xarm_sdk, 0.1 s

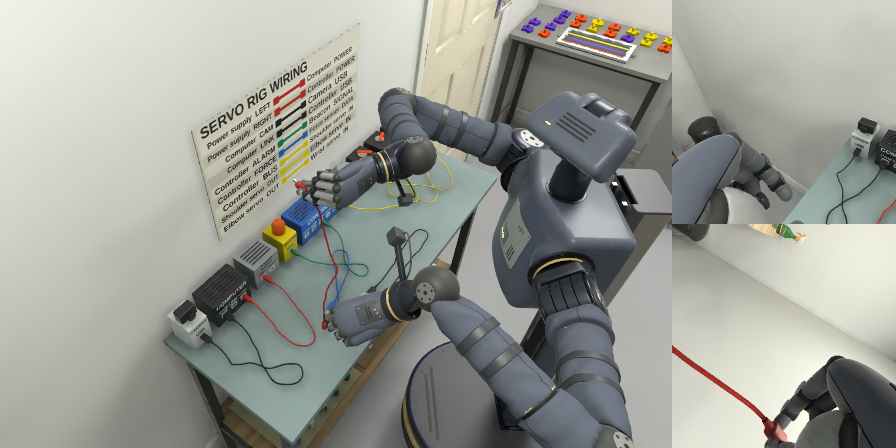R 577 64 520, 94 -28 -18, 29 96 0, 1, tips 15 36 124, 16 59 125, 7 45 63, -10 43 56, -22 42 51. L 500 262 382, 22 -41 -88, -91 -42 -3, 9, tips 16 -30 124, 15 -64 125, 6 -43 74, -10 -40 66, -22 -39 59. Base. Camera 493 768 1172, 3 -68 -73, -100 -4 0
right.set_servo_cartesian([577.0, 63.7, 520.1, -179.5, 79.8, 163.8])
right.set_gripper_position(5)
right.move_thumb(15.2, 36.3, 124.4)
right.move_index(15.7, 58.9, 125.3)
right.move_middle(6.6, 44.9, 62.8)
right.move_ring(-10.1, 43.0, 55.8)
right.move_little(-22.0, 42.2, 51.0)
left.set_servo_cartesian([499.6, 261.7, 382.0, -178.1, -27.9, -66.0])
left.set_gripper_position(81)
left.move_thumb(15.6, -29.5, 123.9)
left.move_index(15.5, -64.1, 125.2)
left.move_middle(6.1, -43.1, 74.0)
left.move_ring(-10.0, -40.1, 65.9)
left.move_little(-21.6, -39.3, 59.4)
base.move(0.0, 0.0, 0.0)

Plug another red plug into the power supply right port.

right.set_servo_cartesian([595.4, 83.2, 475.1, -180.0, 77.4, 161.5])
right.set_gripper_position(0)
right.move_thumb(16.1, 50.1, 120.2)
right.move_index(17.8, 45.2, 120.4)
right.move_ring(-10.2, 43.3, 55.5)
right.move_little(-21.6, 42.3, 51.2)
left.set_servo_cartesian([499.9, 261.5, 382.0, -178.1, -28.0, -66.0])
left.move_thumb(16.0, -30.0, 123.9)
left.move_index(15.4, -63.9, 125.1)
left.move_middle(5.9, -43.3, 73.6)
left.move_ring(-10.0, -40.0, 65.5)
left.move_little(-21.4, -39.2, 59.6)
